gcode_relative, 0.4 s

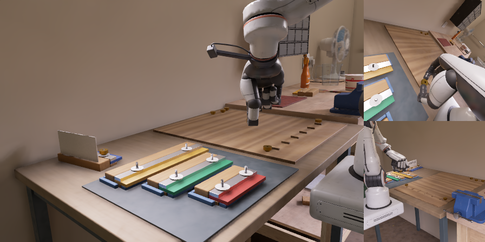R 373 146 103, 0 -1 -100, 52 -86 1, 8, tips 24 45 154, 25 85 156, 9 64 89, -14 61 79, -31 59 72. Camera -38 858 317, 67 -71 -24, -73 -68 -4

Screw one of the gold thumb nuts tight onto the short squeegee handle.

G91 G1 X-45.5 Y92.3 Z-1.2 A0.2 B-0.3 C24.6 S0.0
